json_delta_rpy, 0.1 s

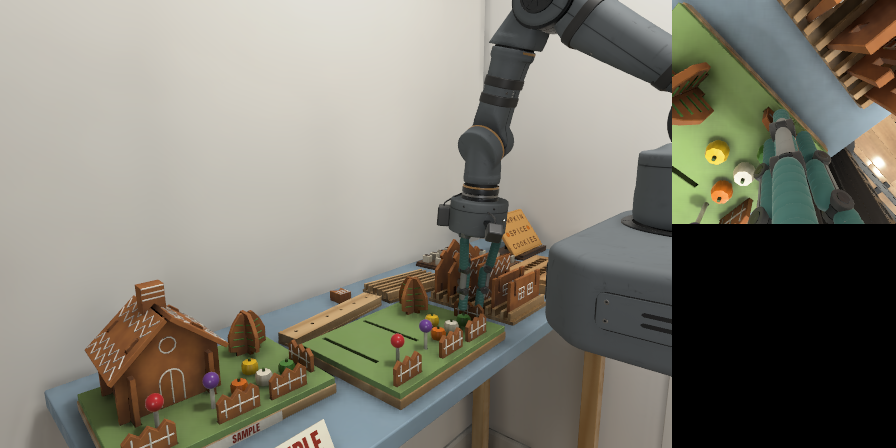R 425 -165 62, 9 0 -100, 1 -100 0, 23. Base. Camera -9 572 381, 72 -66 -19, -68 -73 -4

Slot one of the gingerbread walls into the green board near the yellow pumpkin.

{"arm": {"position": {"x": -1.5, "y": -3.4, "z": 9.6}, "rotation": {"roll": 0.0, "pitch": 0.0, "yaw": 1.9}, "grip": 0.25}}
